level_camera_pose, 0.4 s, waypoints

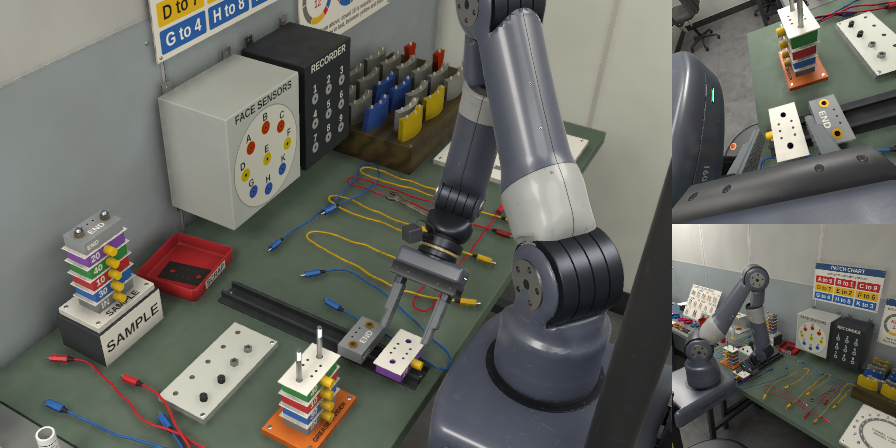R 120 867 907, -38 71 -60, -85 0 53, 61. Base. Camera 943, 1 59 81, 100 -1 0
R530717477462571440415500553061 B500500500

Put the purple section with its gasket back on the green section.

R530725477462571441415499553061
